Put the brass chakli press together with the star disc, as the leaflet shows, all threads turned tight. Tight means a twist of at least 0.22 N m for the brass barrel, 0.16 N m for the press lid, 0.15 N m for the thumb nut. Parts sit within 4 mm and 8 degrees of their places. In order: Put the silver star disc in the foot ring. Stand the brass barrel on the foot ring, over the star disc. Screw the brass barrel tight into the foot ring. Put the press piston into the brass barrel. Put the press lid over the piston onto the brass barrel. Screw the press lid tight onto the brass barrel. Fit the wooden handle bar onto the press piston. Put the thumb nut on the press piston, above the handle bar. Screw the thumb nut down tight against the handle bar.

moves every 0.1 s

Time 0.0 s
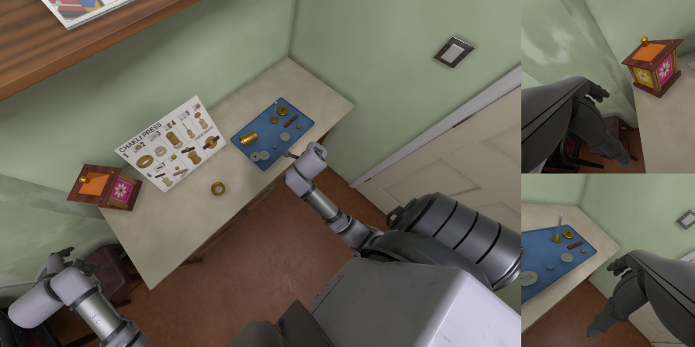C569 R545675334496600505552498585096t515488623i526605624m505606625r484606622l460602603e582650248 L349675239496599511590508458096t515512623i526395624m505394625r484394622l460398603e438643177

hold
L499499500
L497498498500499502500
L493494496501497505500
L489490494502495509500
L485484492503494513500
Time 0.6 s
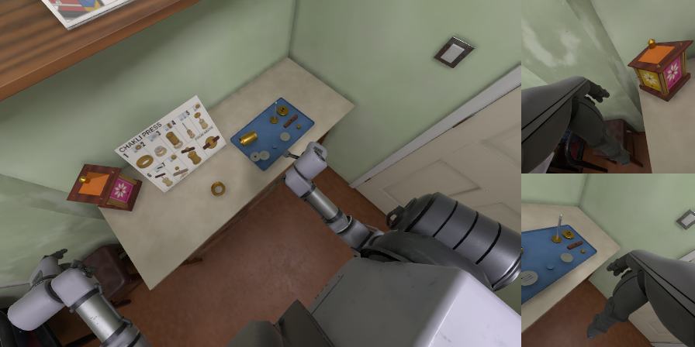C569 R545675334496600505552498585096t515488623i526605624m505606625r484606622l460602603e582650248 L346672237489599512591515462096t515512623i526395624m505394625r484394622l460398603e439643176

L483478491503493516500
L483472491504494519500
L485467493506496522500
L489461496506499524500
L496456501507502526500
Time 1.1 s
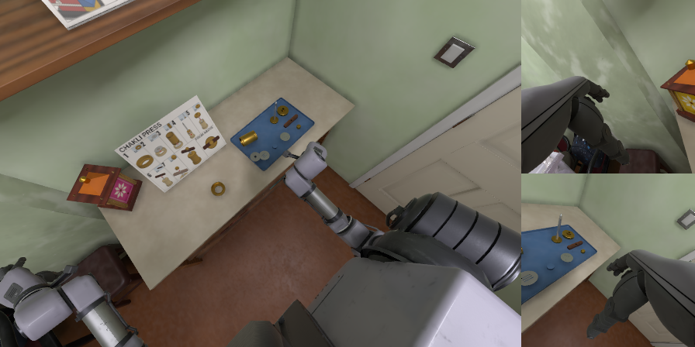C569 R545675334496600505552498585096t515488623i526605624m505606625r484606622l460602603e582650248 L336655234453586518582551472096t515512623i526395624m505394625r484394622l460398603e441644169

L505455508507507526500
L517457515506512525500
L528463522504516524500
L539472528501521521500
L549484532498525517500
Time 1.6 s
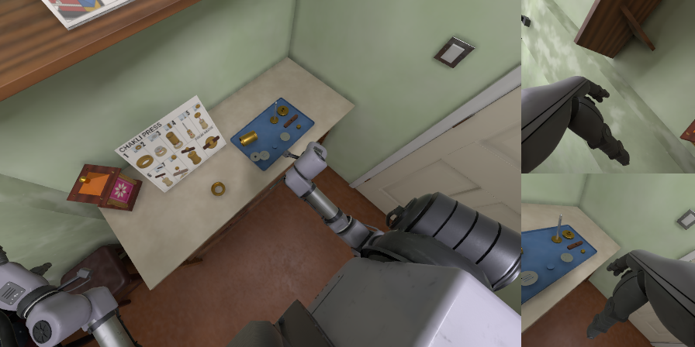C569 R545675334496600505552498585096t515488623i526605624m505606625r484606622l460602603e582650248 L347633244427556539543582463096t515512623i526395624m505394625r484394622l460398603e446645159

L555497532495527512500e506497479
L561511530490528508500
L564525524486529504500
L562536517483526499500
L557545508480523497500
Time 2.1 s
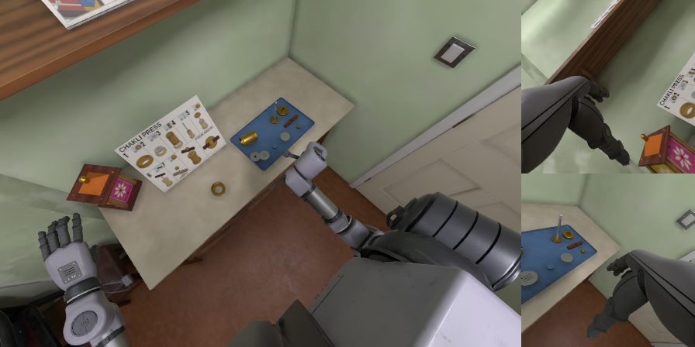C569 R545674334496600505552498585096t515488623i526605624m505606625r484606622l460602603e582650248 L379641259445558560508575435096t515512623i526395624m505394625r484394622l460398603e450643149

L551551499478519495500
L545551491478516493500
L537547486479512493500
L529543483480508494500
L522537481482505495500
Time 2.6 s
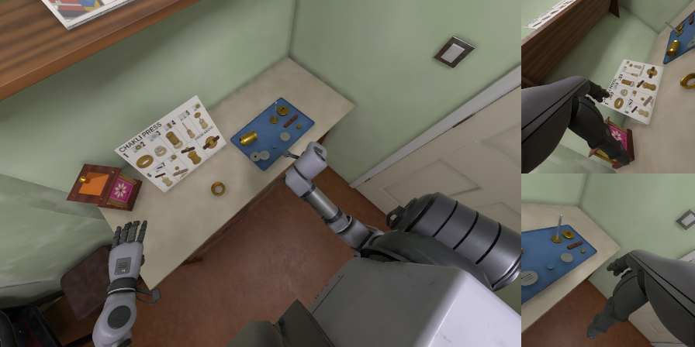C569 R545674334496600505552498585096t515488623i526605624m505606625r484606622l460602603e582650248 L402668253465583543494544410096t515512623i526395624m505394625r484394622l460398603e453641141

L516530482485503496500
L511521485489502497500
L507513491493501498500
L503506496
L501502499499500499500
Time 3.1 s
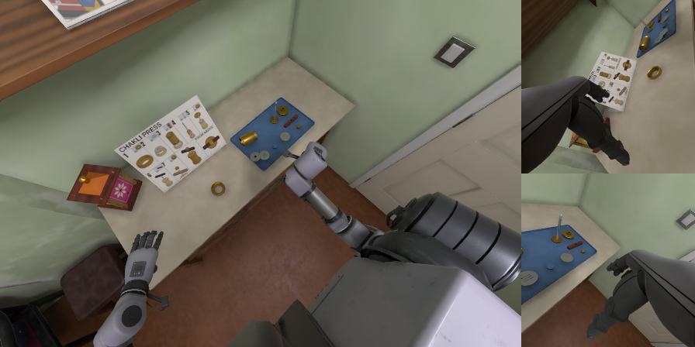C569 R545674334496600505552498585096t515488623i526605624m505606625r484606622l460602603e582650248 L408679246470591529493528404096t515512623i526395624m505394625r484394622l460398603e454640139

hold
hold
hold
R500499501501500500500
R500498503502500500500
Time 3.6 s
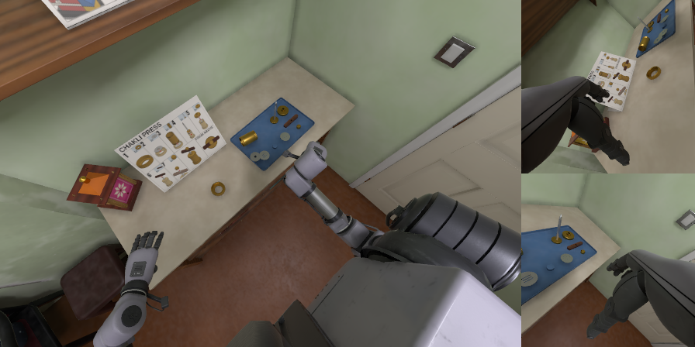C569 R545674334496600506552497585096t515488623i526605624m505606625r484606622l460602603e582650248 L408679246471591528493527404096t515512623i526395624m505394625r484394622l460398603e454640139

R501497506505500500500
R501494509508499500500
R501492511510499500500
R500490513513498501500
R499487515515497501500
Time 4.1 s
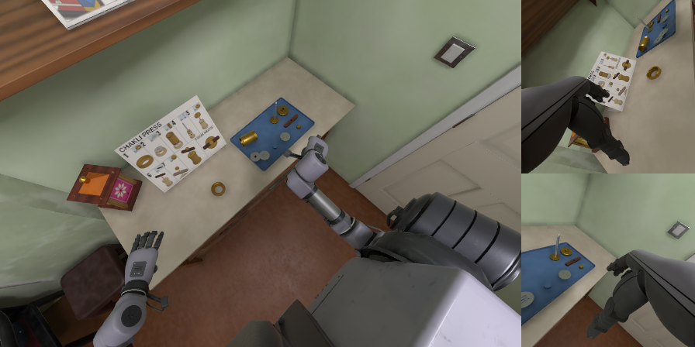C569 R545670341495597524550481584096t515488623i526605624m505606625r484606622l460602603e584650247 L408679246471591528493527404096t515512623i526395624m505394625r484394622l460398603e454640139

R498483516517496501500
R495480516519494501500
R491478514520491501500
R486477511521488501500
R481477507520485500500
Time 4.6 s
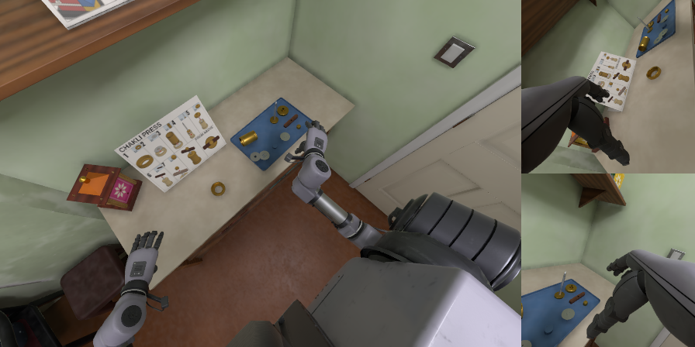C569 R540658349487582555537452580096t515488623i526605624m505606625r484606622l460602603e590648245 L408679246471591528493527404096t515512623i526395624m505394625r484394622l460398603e454640139

R475477503520482500500
R469480497519478499500
R463485490517474497500
R458492483514471495500
R454500478512469492500
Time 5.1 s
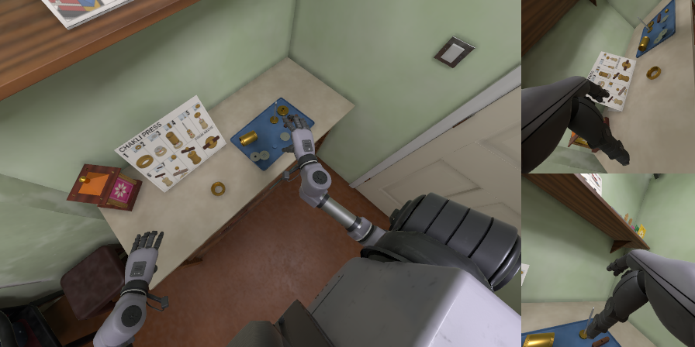C569 R519649345463564567498428569096t515488623i526605624m505606625r484606622l460602603e597644243 L408679246471591528493527404096t515512623i526395624m505394625r484394622l460398603e454640139

R452509473510466488500
R453518470508465485500
R458524469508465483500
R461528468508464480500
R469530470508464479500
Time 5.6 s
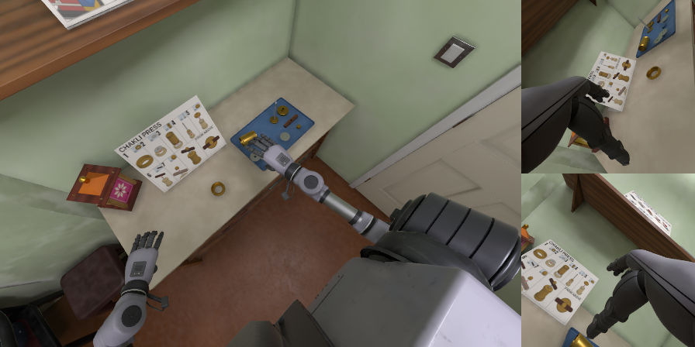C569 R496661327447570548439430536096t515488623i526605624m505606625r484606622l460602603e600643248 L408679246471591528493527404096t515512623i526395624m505394625r484394622l460398603e454640139

R475529472509464479500
R482529475510465479500
R490529477510465479500
R498528479509465479500
R506526483508466480500
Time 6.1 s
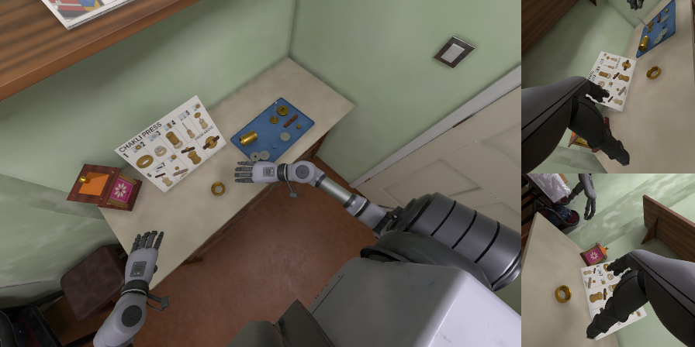C569 R490678313453584529412460474096t515488623i526605624m505606625r484606622l460602603e597644261 L408679246471591528493527404096t515512623i526395624m505394625r484394622l460398603e454640139

R512524486507468482500
R517522489506470483500
R521519493504471483500
R525516496503473483500
R528512498502474484500
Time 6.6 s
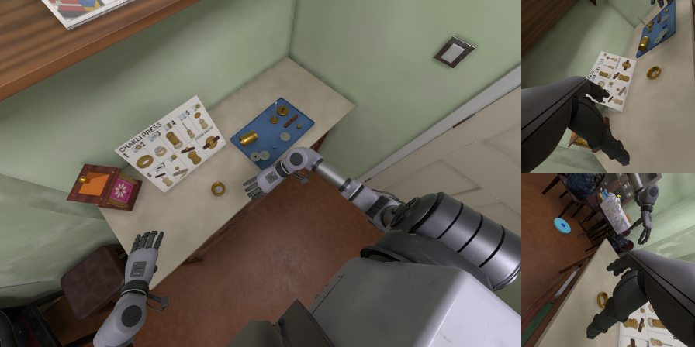C569 R502689308470594516431491428096t515488623i526605624m505606625r484606622l460602603e594644273 L408679246471591528493527404096t515512623i526395624m505394625r484394622l460398603e454640139

R528509500500477486500
R527505502499479487500
R527502504499481487500
R526500505498483489500
R524498504497485490500
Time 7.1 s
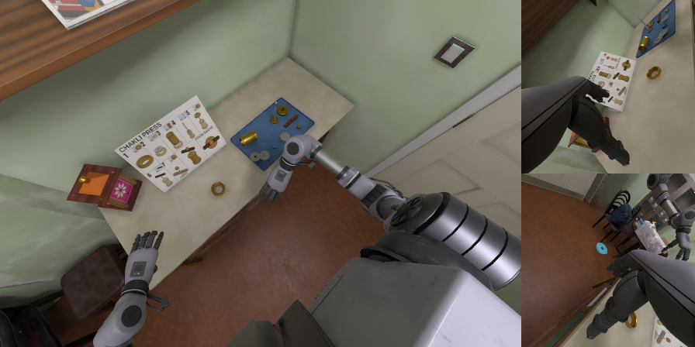C569 R518692309488599506461501408096t515488623i526605624m505606625r484606622l460602603e591642282 L408679246471591528493527404096t515512623i526395624m505394625r484394622l460398603e454640139

R521496504497487491500
R518496505498490492500
R514496504498492494500
R511497503498494495500
R507498502499496497500
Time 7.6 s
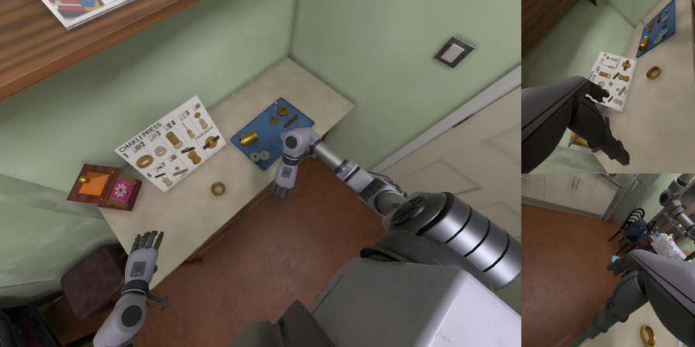C569 R527690310500600501476501403096t515488623i526605624m505606625r484606622l460602603e590641286 L408679246471591528493527404096t515512623i526395624m505394625r484394622l460398603e454640139

R504498501499497498500
hold
hold
hold
hold
B501495506
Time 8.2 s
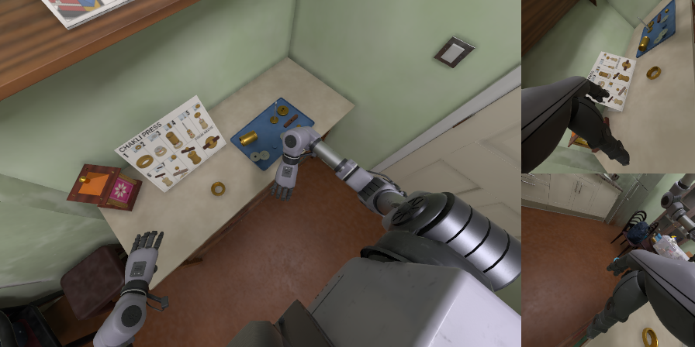C569 R527690310501600501478501402096t515488623i526605624m505606625r484606622l460602603e589641287 L408679246471591528493527404096t515512623i526395624m505394625r484394622l460398603e454640139

B504485518
R501500502 B507473532
B511462544
B514453555
B516446563
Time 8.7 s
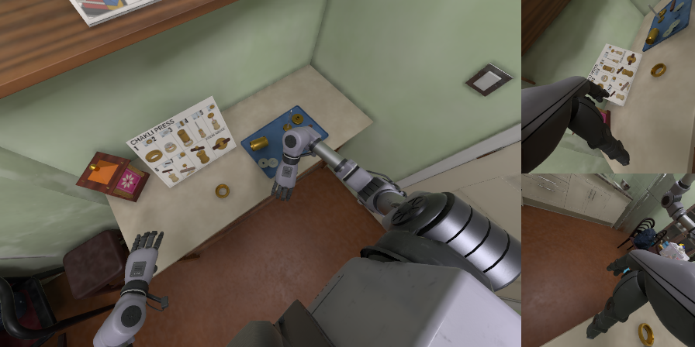C569 R527690308501600501479501402096t515488623i526605624m505606625r484606622l460602603e589641281 L408679242471591528494528404096t515512623i526395624m505394625r484394622l460398603e451641135

B517442569
B519440572
B519439573
B519441571
B518443568
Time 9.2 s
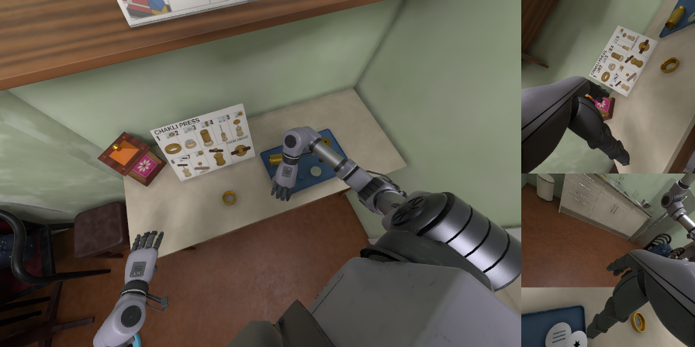C569 R527685314501600501479501402096t515488623i526605624m505606625r484606622l460602603e589636287 L408674248471591528494528404096t515512623i526395624m505394625r484394622l460398603e452635140

B515450559
B512458550
B509467540
B506478527
B503490513
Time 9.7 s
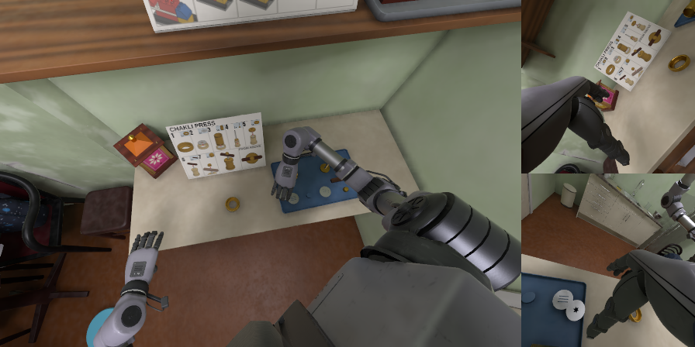C569 R527688311501600501479501402096t515488623i526605624m505606625r484606622l460602603e589639287 L408677246471591528494528404096t515512623i526395624m505394625r484394622l460398603e454638138

hold
hold
hold
hold
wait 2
R500503500e500503500 L500503500e500503500
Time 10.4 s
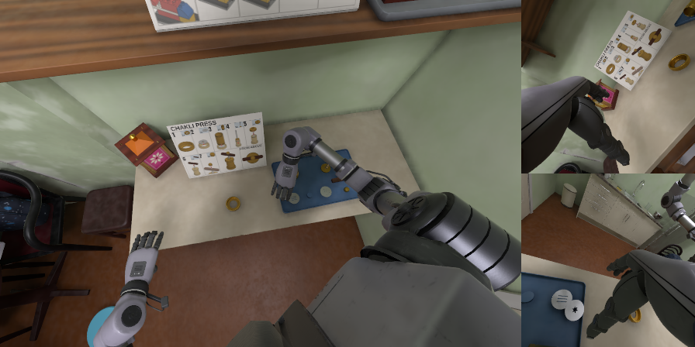C569 R528688310501600501478501402096t515488623i526605624m505606625r484606622l460602603e589639287 L408677246471591528493527404096t515512623i526395624m505394625r484394622l460398603e454638138

R500511500e500511500 L500511500e500511500
R500518500e500518500 L500518500e500518500
R500520500e500521500 L500520500e499521500
R500516500e500518500 L500516500e499517499
R500509500e500510500 L500509500e499509499
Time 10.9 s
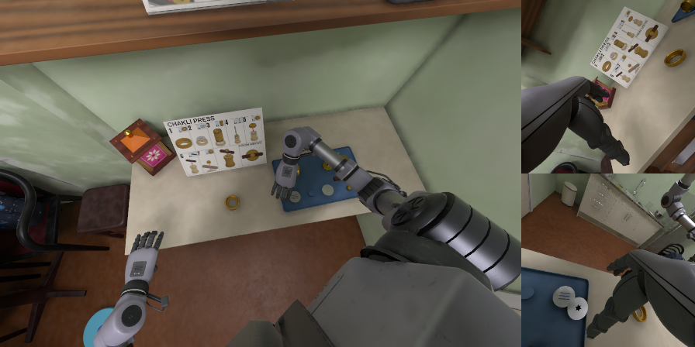C569 R527690308501600501479501402096t515488623i526605624m505606625r484606622l460602603e589641285 L408679243471591528494527404096t515512623i526395624m505394625r484394622l460398603e454641136

hold
R500500500
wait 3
Rm500497500
Rm500480498r501487501l501497502
Rm500453483r503461494l505476506
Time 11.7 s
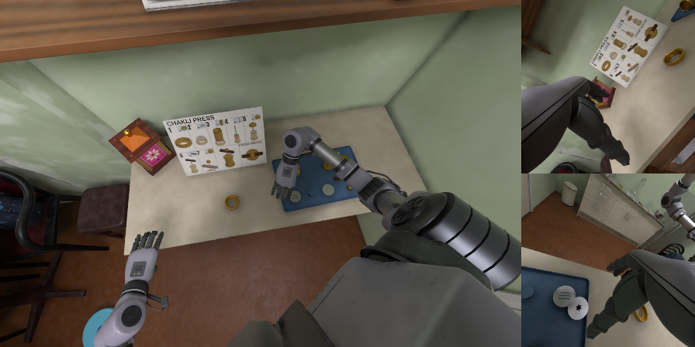C568 R530692308501600501479501402096t515488623i526605624m505601625r484604622l460602603e592643285 L411681242471591528494527404096t515512623i526395624m505394625r484394622l460398603e458643136

Ri500499500m500444459r505439468l512445493
Rm500459454r504448450l512440464
Rm500483466r501474452l507462452
Rl502488466
Rl500500487
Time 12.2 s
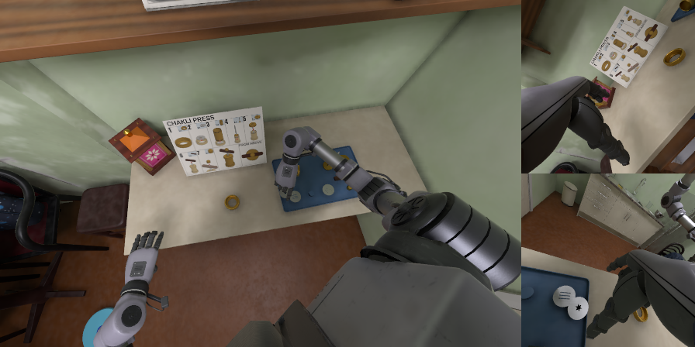C568 R530692308501600501479501402071t515488623i526604624m505543576r489540569l473537564e592643285 L411681242471591528494527404096t515512623i526395624m505394625r484394622l460398603e458643136

R500501500t500501500i500498501r500500497l500501495
R501513501503500502500t500504501i499492501
R502529501507501505500t500507501i499488501
R502540501t500509501i499487500
R502543502500499500500t500511501i499489495
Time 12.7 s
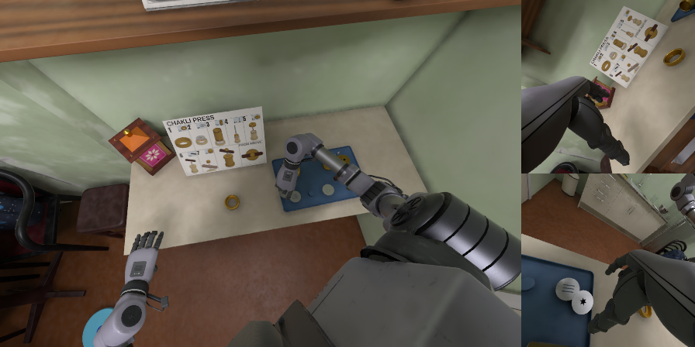C568 R531703309497600507478506403058t515495624i525592626m505543575r489540566l473538560e593644282 L411681242471591528494527404096t515512623i526395624m505394625r484394622l460398603e458643136

R499537503497499498500t500511498i499490491
R500529502495499497500t500511492i500495493
R500516502496499497500t500510489i500497493
R500506501t500509498i500495498m500500499
Rt500497502i500500499
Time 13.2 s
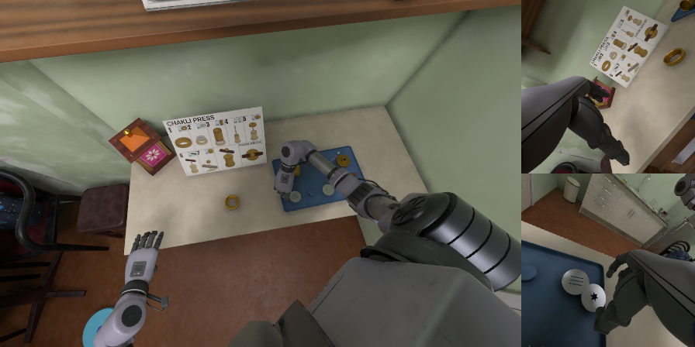C568 R530716310501600501480501402036t515511616i524581615m505543575r489540566l473538560e584647282 L411681242470591528494527404096t515512623i526395624m505394625r484394622l460398603e458643136

Rt500500498i500500499
Rt500506496i499494498m500500499r500500499l500500499
Rt500499498i500501500
Rt500499498m500500501r500500501l500500501
Rt500497498i500504500m500500501r500500501l500500501
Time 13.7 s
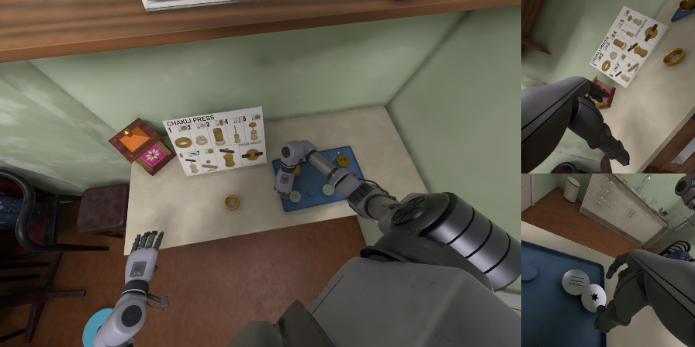C568 R531716310501600501480501402035t515512616i524580615m505543573r489540565l473538559e584647282 L411681242471591528494527404096t515512623i526395624m505394625r484394622l460398603e458643136

hold
R500508500
R500520500
R500524500500501501500
R500520501
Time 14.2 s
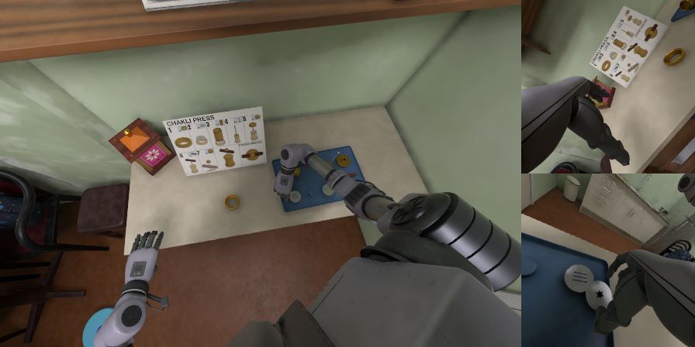C568 R531723310500600500479500402036t515511614i524581615m505543574r489540566l473538560e582648282 L411681242470591528494527404096t515512623i526395624m505394625r484394622l460398603e458643136

R500513501
R500508500
R500504500
R500502500t500501499i500499499
Rt500504495i500496495
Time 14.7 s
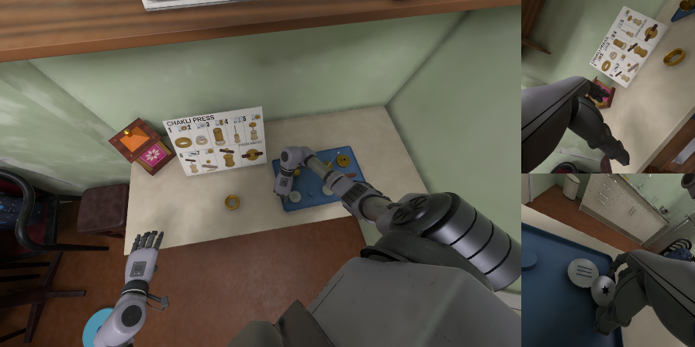C568 R531727310500600501479501402036t515511613i524581614m505543574r489540566l473538560e580648282 L411681242471591528494527404096t515512623i526395624m505394625r484394622l460398603e458643136

R500501500t500508495i499493495
Rt500510496i500501500
R500501500t500501501i500499501
Rt501502501i500495500m500500498r500500498l500500498
Ri500493498m500500497r500500497
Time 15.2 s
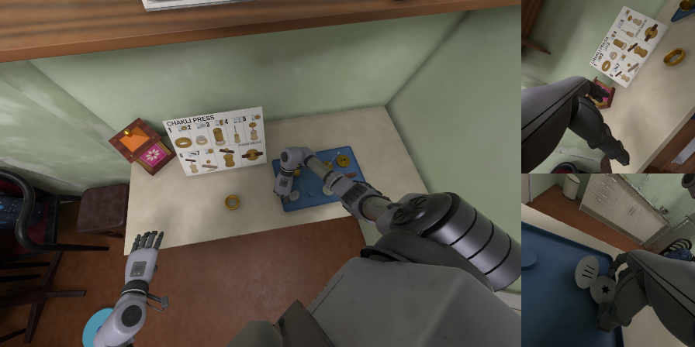C568 R531727310500600501479501402030t515516610i524578612m505543574r489540566l473538560e580648282 L411681242471591528494527404096t515512623i526395624m505394625r484394622l460398603e458643136

Rm500500497l500500497
Rm500500497r500500497
Rt501504499m500500497r500500497l500500498
Ri500497499m500500497l500500498
Rt500504499m500500497r500500497l500500498
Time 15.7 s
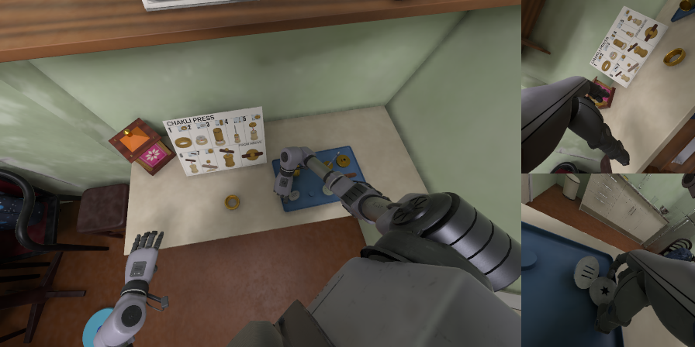C568 R531728310500600501479501402031t516515611i524577611m505543569r489540561l473538556e580648282 L411681242471591528494527404096t515512623i526395624m505394625r484394622l460398603e458643136

R500497500
R500494500m500500497r500501498l500501498
R500492500
R500491500
R498486499i500496499m500501499r500501499l500501499
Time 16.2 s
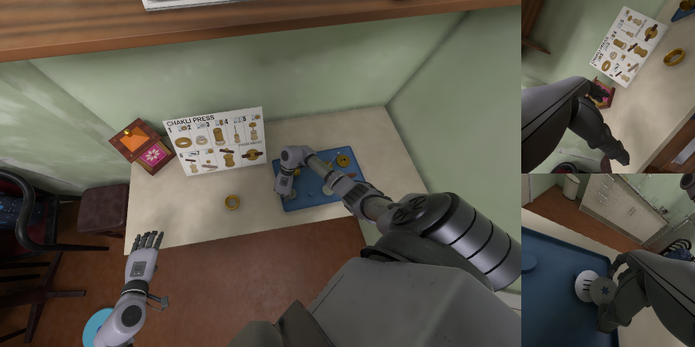C568 R531724310500600501479501402031t515515611i524577611m505543565r488541559l473539553e581648282 L411681242471591528494527404096t515512623i526395624m505394625r484394622l460398603e458643136

R495481499501500501500
R482482496503502502500
R465489493505505504500
R453494490505505506500
R449495490503504506500
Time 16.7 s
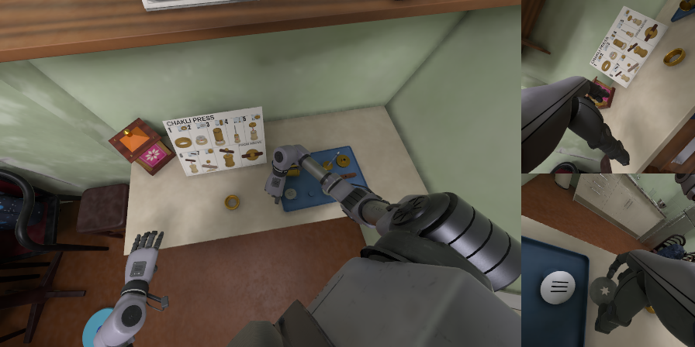C568 R517717307494600507474506404031t515515611i524577611m505544565r488542558l472539553e578650278 L411681242470591528494527404096t515512623i526395624m505394625r484394622l460398603e458643136

R450497491501504505500
R449498491500503504500
R449500491499502502500
R450502491498501500500
R448505491497500498500
